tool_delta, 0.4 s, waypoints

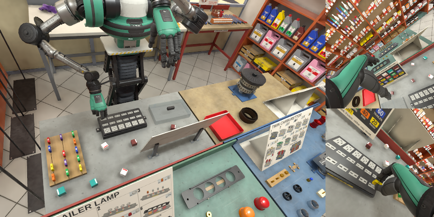R -187 792 604, -1 100 0, 45 0 -89, 4, tips 15 37 125, 23 56 126, 6 55 126, -10 43 56, -22 42 51. L 43 317 528, 0 100 0, -46 0 89, 96, tips 15 12 123, 21 -106 124, 4 -106 125, -13 -107 122, -28 -104 102. Base. Camera 871, 14 74 66, 98 -19 0

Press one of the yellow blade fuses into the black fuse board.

R500498501496501500496t502517494i498491497m500491496r500500500l500500500 L500500500500500500500
